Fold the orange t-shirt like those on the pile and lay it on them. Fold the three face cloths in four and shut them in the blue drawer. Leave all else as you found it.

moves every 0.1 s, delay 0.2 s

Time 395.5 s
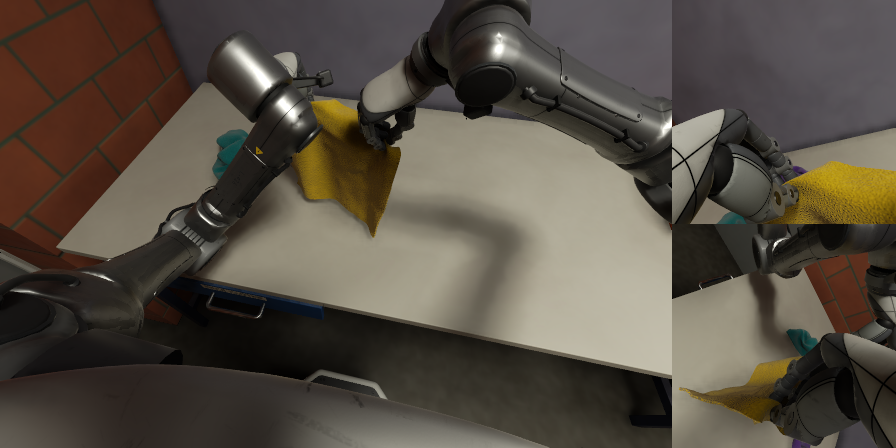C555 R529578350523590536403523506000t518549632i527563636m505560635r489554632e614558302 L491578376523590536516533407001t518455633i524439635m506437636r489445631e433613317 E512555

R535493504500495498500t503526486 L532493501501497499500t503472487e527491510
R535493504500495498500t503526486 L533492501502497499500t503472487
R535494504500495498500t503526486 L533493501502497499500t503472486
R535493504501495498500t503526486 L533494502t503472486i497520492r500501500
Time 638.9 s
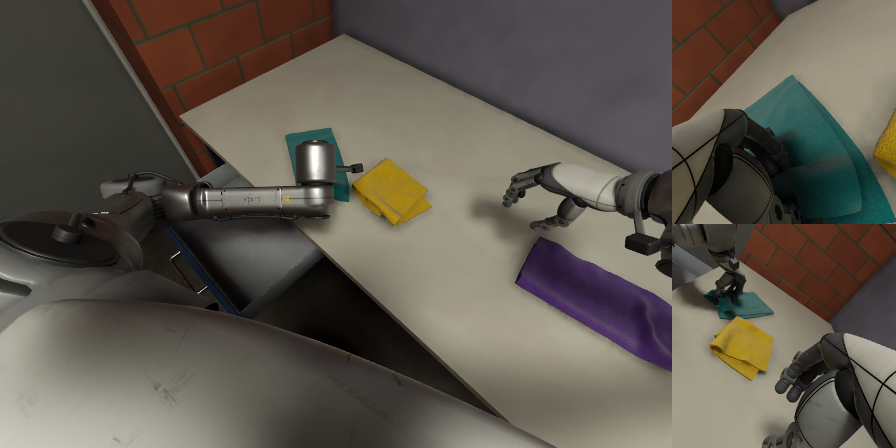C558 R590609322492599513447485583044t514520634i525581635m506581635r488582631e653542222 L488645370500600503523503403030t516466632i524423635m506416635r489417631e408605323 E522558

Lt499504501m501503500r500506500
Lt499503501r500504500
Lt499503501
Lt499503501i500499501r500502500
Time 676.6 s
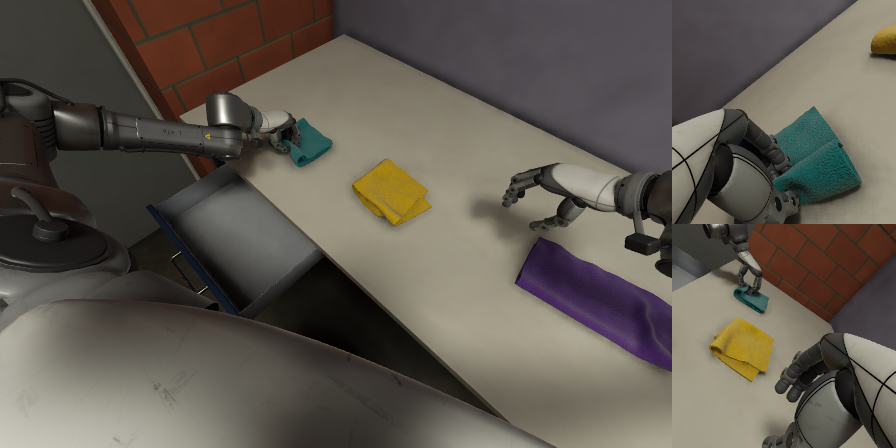C558 R590609322491599513447484583044t514520634i525581635m506581635r488582631e653543222 L466644405513598513430518431009t517460633i524436635m506434635r489437632e383562327 E522558

L486495487t501484494r500502499
L484497485t501484494
L484499483t501484494
L482499482t501484494
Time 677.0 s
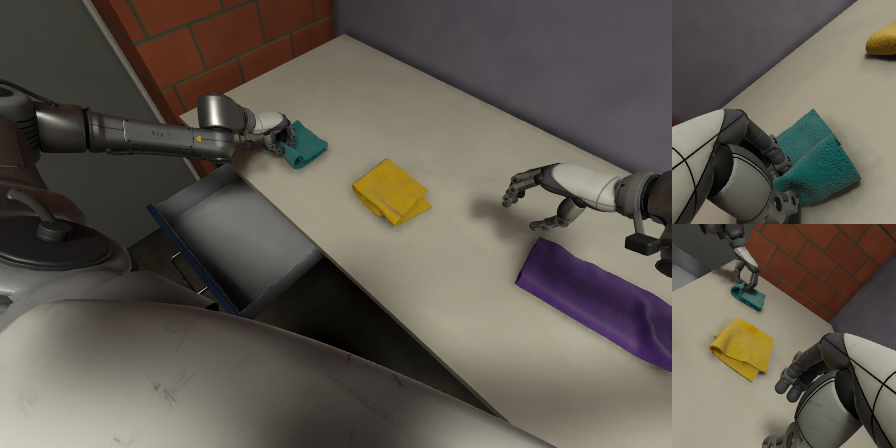C558 R590609322491599513447484583044t514520634i525581635m506581635r488582631e654542222 L461643401512598513430518431009t517460632i524436635m506434635r489437632e378560323 E522558

L480500481t501484494
L479500480t501484494
L478499479t501484494
L478499479t501484494
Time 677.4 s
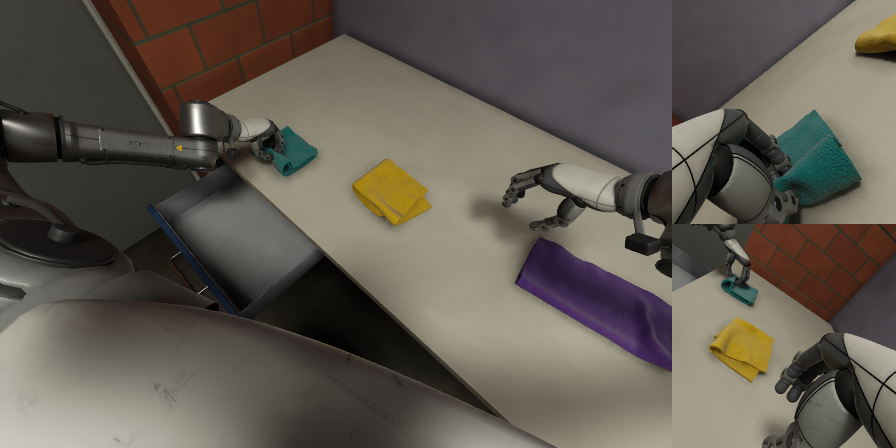C558 R590609322491599513447484583044t514520634i525581635m506581635r488582631e654542222 L453643394512598513430518431008t517460632i524436635m506434635r488437632e371558315 E522558

L478500479t501484494
L478500480t501484494
L479500480t501484494
L481500481t501484494
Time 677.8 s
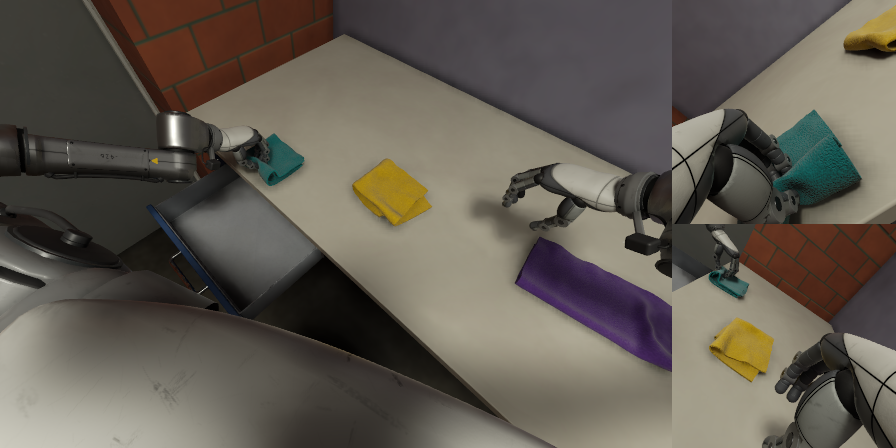C558 R590609322491599513447484583044t514520634i525581635m506581635r488582631e654543222 L443643385512598513430518431008t517459632i524436635m506434635r488437632e365555306 E522558

L482500483t501484494
L482502484500500499500t501484494
L483504484t501484494
L484506484501500499500t501484494
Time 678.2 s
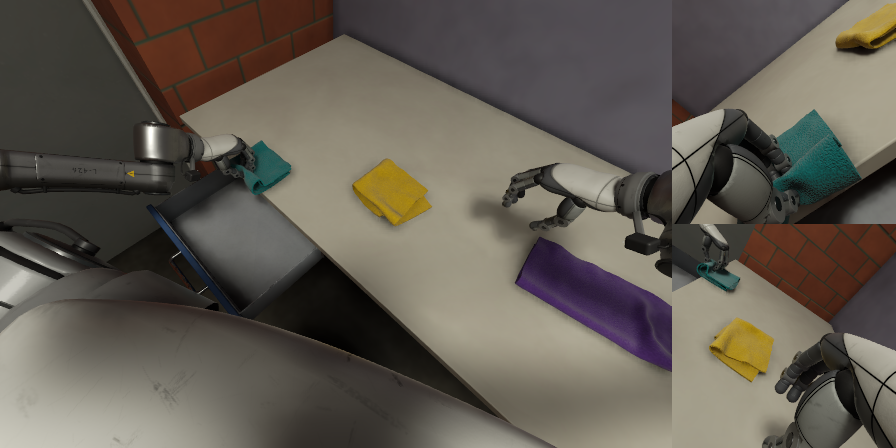C558 R590609322491599513447484583044t514520634i525581635m506581635r488582631e654543222 L435643378513598513430518431008t517459632i524436635m506434635r488437632e360554298 E522558

L486507486501500499500t501484494
L487508487501500499500t501484494
L489509490502500498500t501484494
L491511491t501484494
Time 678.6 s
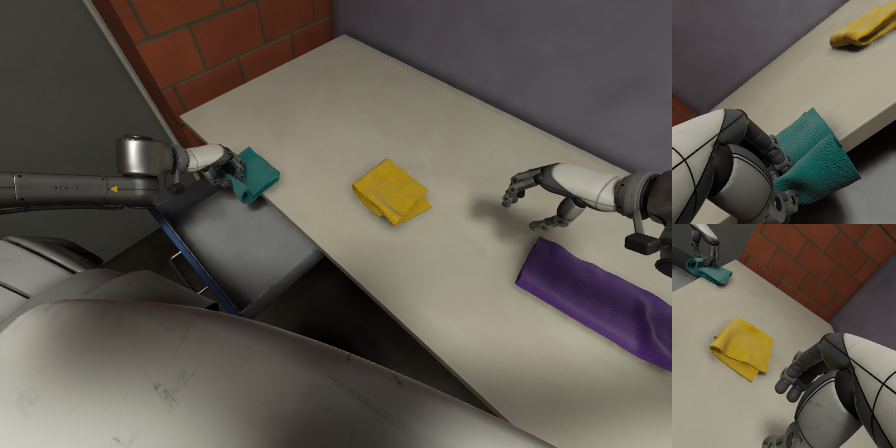C558 R590609322491599513447484583044t514520634i525581635m506581635r488582631e654543222 L428646372515598514430520431008t517459632i524436635m506434635r488437632e357557290 E522558

L493512492501500499500t501484494
L494513493501500499500t501484494
L495514494502500498500t501484494
L495514494t501484494i499511496
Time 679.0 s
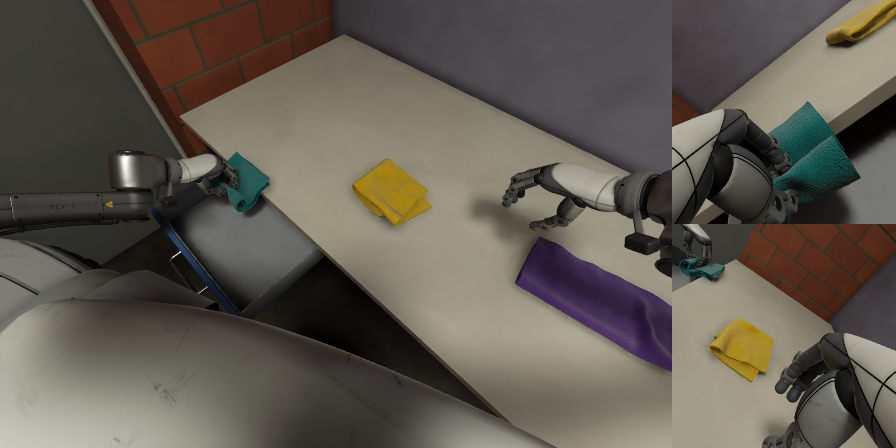C558 R590609322491599513447484583044t514520634i525581635m506581635r488582631e654543222 L425651369516597516431523432008t517459632i524436635m506434635r488437632e356563284 E522558

L495514494502500499500t501485494
L496512494502500499500t501485494
L495512494501500499500t501485494
L495512494501500498500t501485494
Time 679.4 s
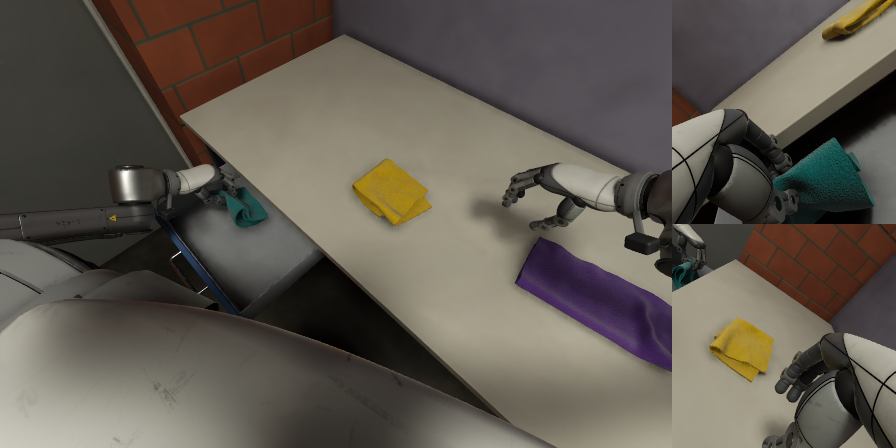C558 R590609322491599513447484583044t514520634i525581635m506581635r488582631e654543222 L423657367519597518431526432008t517459632i525436635m506434635r488437632e356571279 E522558

L496512494502500498500t501485494
L496512494502500499500t501485495
L496510495502500499500t501485495
L497507496t501485494
